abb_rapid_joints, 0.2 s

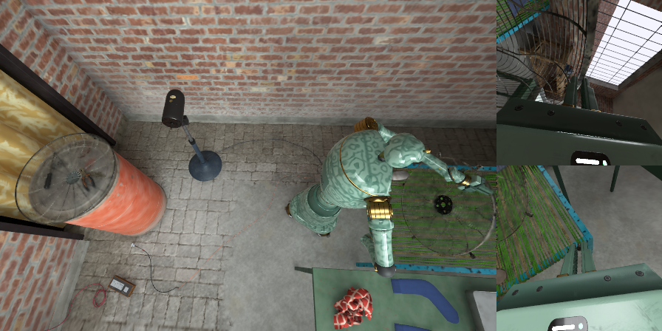R joints 30 60 -102 99 -11 -72 -26, 310 -393 707, 68 -24 -70, -33 -94 1, 9. L joints 69 2 -62 57 -4 -27 -15, 742 -57 1121, 90 -43 -9, 10 2 99, 9. Torso joints 378. Base. Camera -528 -523 2359, -7 40 -91, 100 8 -4
T_ROB_R: MoveAbsJ [30.2,60.1,-102.1,99.1,-10.9,-72.1,-26.3], vmax, fine, tool0;
T_ROB_R: g_MoveTo 8.8;
T_ROB_L: MoveAbsJ [68.6,1.6,-62.2,56.6,-4.3,-27.1,-15.5], vmax, fine, tool0;
T_ROB_L: g_MoveTo 8.9;
Set_torso [378.4];
Set_base [0.0,0.0,0.0];

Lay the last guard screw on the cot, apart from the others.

T_ROB_R: MoveAbsJ [30.1,60.1,-102.1,99.1,-11.0,-72.2,-26.2], vmax, fine, tool0;
T_ROB_R: g_MoveTo 0.0;
T_ROB_L: MoveAbsJ [68.3,1.8,-61.8,57.2,-5.2,-27.3,-15.4], vmax, fine, tool0;
T_ROB_L: g_MoveTo 0.0;
Set_base [0.1,0.0,0.0];
